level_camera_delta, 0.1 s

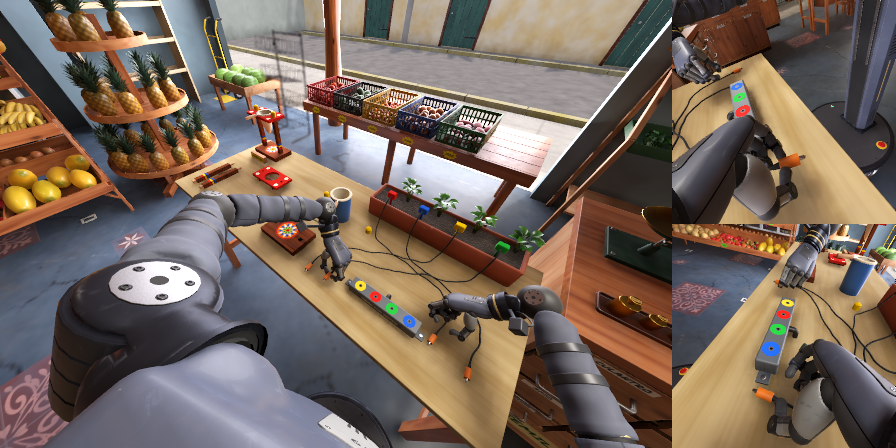R 285 628 211, -32 89 -31, -69 0 72, 16, tips 17 25 106, 17 69 108, 6 44 75, -10 40 66, -21 39 60. L -20 644 375, -24 93 -27, -70 2 71, 2, tips 18 -34 106, 18 -58 108, 7 -43 68, -10 -40 60, -21 -40 55. Base. Camera 1478, 0 73 69, 100 0 0

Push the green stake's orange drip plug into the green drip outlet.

R500500500500500500499t499500500i500500500m500500500r500500499l500500500 L521474487512505480498t500497499i501506497m500500498r500499498l500500498 B500500500
